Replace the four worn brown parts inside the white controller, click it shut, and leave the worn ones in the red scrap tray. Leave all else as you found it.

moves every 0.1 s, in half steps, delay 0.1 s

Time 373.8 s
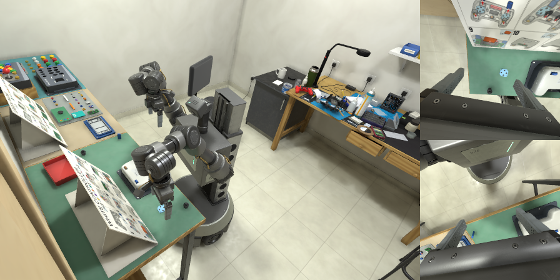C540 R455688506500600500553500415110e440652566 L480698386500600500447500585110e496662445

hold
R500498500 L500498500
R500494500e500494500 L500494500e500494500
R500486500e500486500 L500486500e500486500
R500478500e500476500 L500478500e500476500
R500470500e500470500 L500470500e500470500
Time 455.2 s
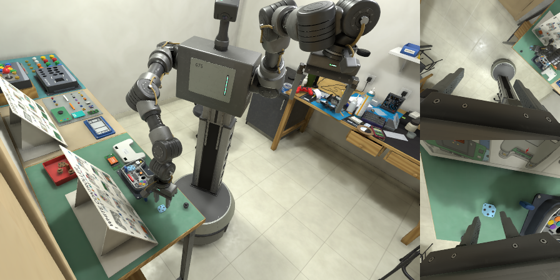C540 R479722406500600500411500545044e453624455 L581579390500600500407500538110e559543448

R500540500
R500532500
R500518500
hold
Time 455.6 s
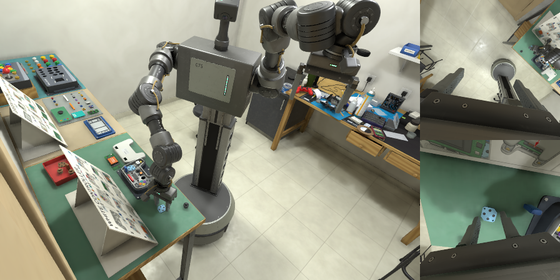C540 R478729405500600500411500545044e455629455 L581579390500600500407500538110e559543448

hold
R500500500
hold
R500500500500500500489
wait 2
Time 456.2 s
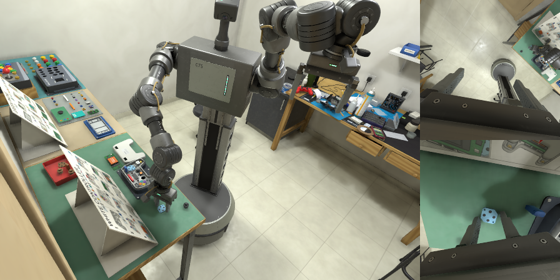C540 R479729405500600500411500545037e456630455 L581579390500600500407500538110e559543448

hold
R500494500
R500486500500500500496
R498470502500496500500
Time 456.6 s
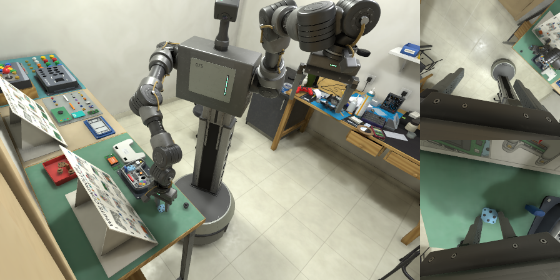C540 R479728405500600500411500545036e455629455 L581579390500600500407500538110e559543448

R493454505500490500500
R489446511500480500500
R482452518500470500500
R477466523500460500500
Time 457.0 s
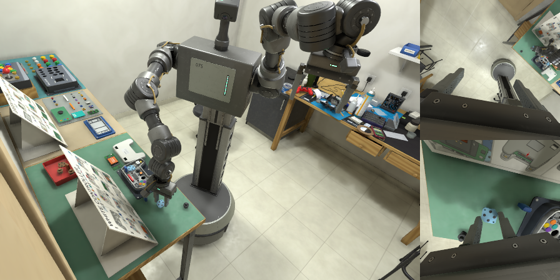C540 R477719407500600499406500534036e450620455 L581579390500600500407500538110e559543448

R475480525502458500500
R475490525502456500500
R475496525500458500500
R475498525500458500500
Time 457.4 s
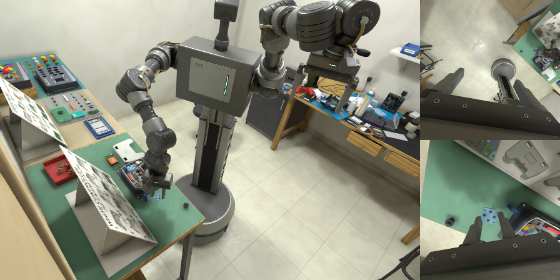C540 R472717412500600500400500507036e443615456 L581579390500600500407500538110e559543448

R475498525500458498500
R475500523502458500500
R475502525500456500500
R475500523500456500500e469490510
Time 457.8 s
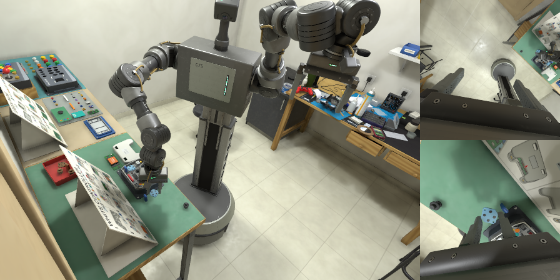C540 R467717416500600500402500478036e437612458 L581579390500600500407500538110e559543448

R475498523500458500500e458498513
R475500525500458500500
R475500525500458500500
R475500525500458500500
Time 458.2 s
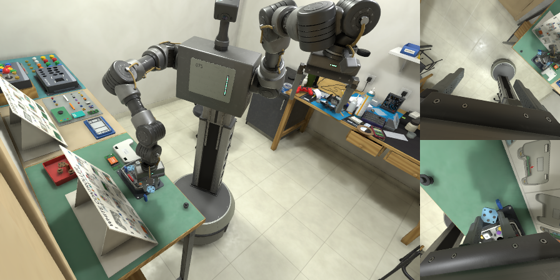C540 R462717422500600500414500449036e431611460 L581579390500600500407500538110e559543448

R477500523500458500500
R475500523502456500500e470496512
R475500523502456500500e466502514
R475500525500458500500
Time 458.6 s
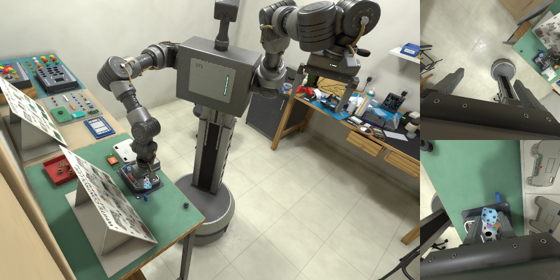C540 R458717425500600500430500429036e425609463 L581579390500600500407500538110e559543448

R475500525500458500500e466500516
R475498523500458500500e464502518
R477500523500460500500
R482500518500468500500
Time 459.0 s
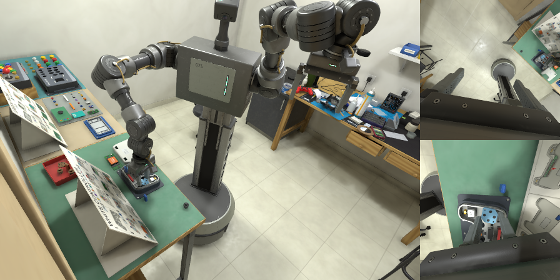C540 R453717430500600500452500412036e419610466 L581579390500600500407500538110e559543448

R486500512500478500500
R493498507500486500500
hold
hold
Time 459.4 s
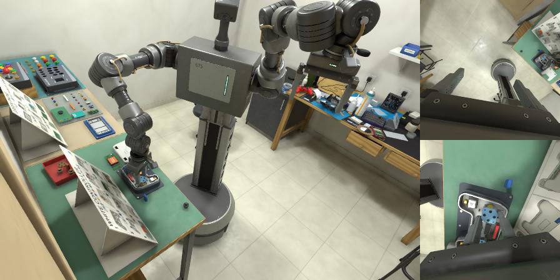C540 R451716432500600500463500407036e417608467 L581579390500600500407500538110e559543448

hold
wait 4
R500512500
R500524500
R500528500
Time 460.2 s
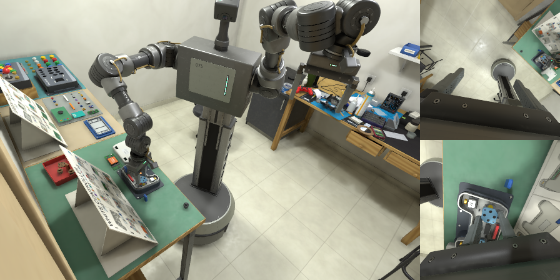C540 R451719432500600500462500407036e418610466 L581579390500600500407500538110e559543448

R500524500e500526498
Re498518500
R500506500
hold
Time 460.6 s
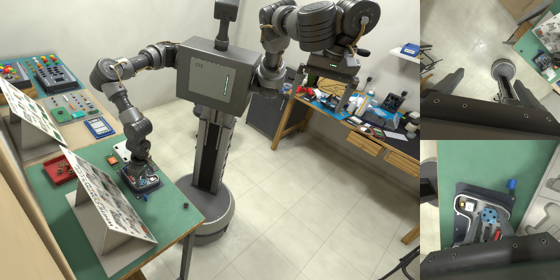C540 R451722432500600500462500407036e417613466 L581579390500600500407500538110e559543448

hold
hold
R500500500500500500510
R500500500500500500506
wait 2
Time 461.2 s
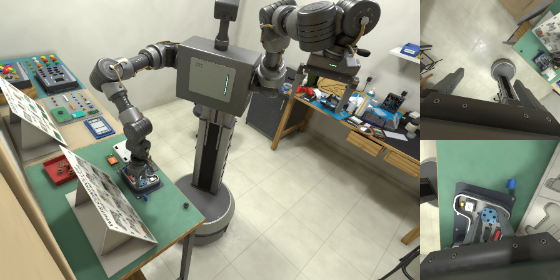C540 R451722432500600500462500407041e417613466 L581579390500600500407500538110e559543448

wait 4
R500486500
R502472498500502500500
R510470481500514500500
R519478462500528500500
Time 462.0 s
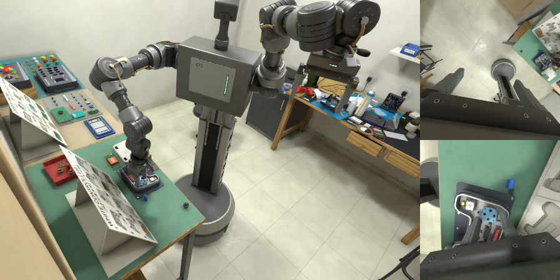C540 R452718431500600500460500408042e418611466 L581579390500600500407500538110e559543448

R524490449500538500500
R525496443500542500500
R525500443500542500500
R525500447500540500500
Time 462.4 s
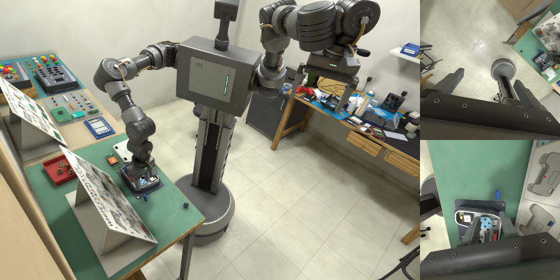C540 R456717422500600500440500420042e425613462 L581579390500600500407500538110e559543448

R521500456500532500500
R514500467500524500500
R508500483
R503500494498506500500
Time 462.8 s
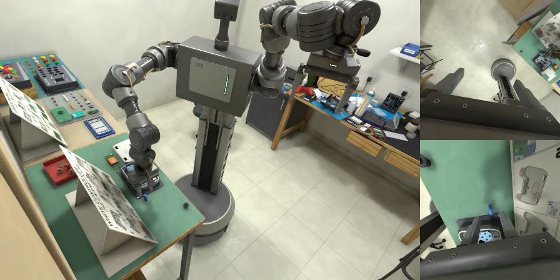C540 R459717414500600501425501434042e432616459 L581579390500600500407500538110e559543448

hold
hold
hold
hold
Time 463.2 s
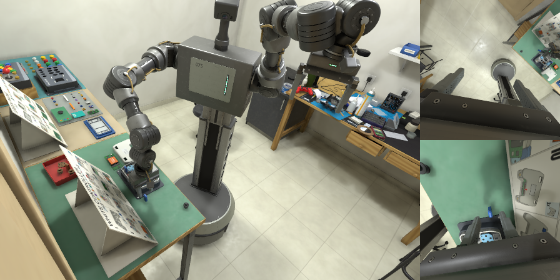C540 R459717414500600500424500435042e431616460 L581579390500600500407500538110e559543448

hold
R498516500500500500479
R498532500
R498540502
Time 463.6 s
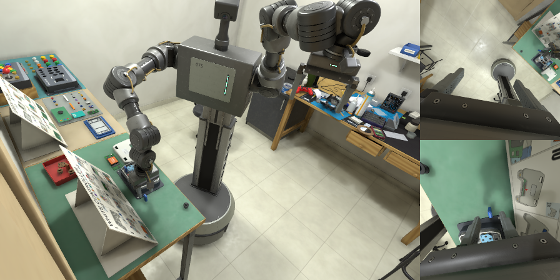C540 R459719414500600500424500435027e432618459 L581579390500600500407500538110e559543448

R498532500
R498518500
R500508500
hold
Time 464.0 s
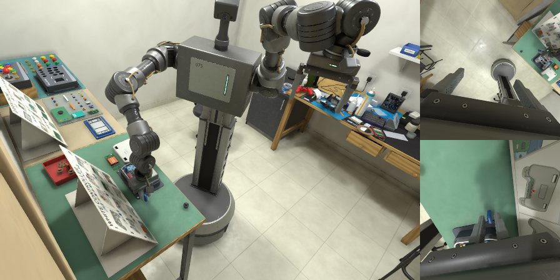C540 R459724413500600500424500434021e433621459 L581579390500600500407500538110e559543448

hold
hold
R500498500500500500487
hold
hold
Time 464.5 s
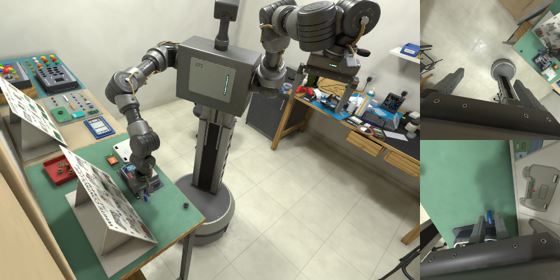C540 R459724414500600500424500434016e433621459 L581579390500600500407500538110e559543448

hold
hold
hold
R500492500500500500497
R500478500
